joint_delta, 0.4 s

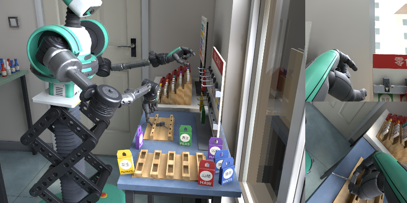R joints 63 30 -83 105 77 -54 -33, 358 64 39, 3 0 -100, -17 98 0, 7, tips 15 31 125, 15 64 126, 6 43 74, -10 40 66, -21 39 60. L joints -4 46 9 115 -72 2 155, 559 306 296, 79 -54 -30, -53 -34 -78, 30, tips 15 -15 124, 15 -76 125, 6 -44 74, -10 -40 66, -21 -39 59. Torso joints 255. Base. Camera 528 -1213 583, -11 94 -33, 99 11 0

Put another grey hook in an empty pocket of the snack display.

R500500500500500500500493t501514496i502488496m500500497r500500497l500500497 L500500500500500500500480t500485500i500512500m500500500r500500500l501500499 B500500500
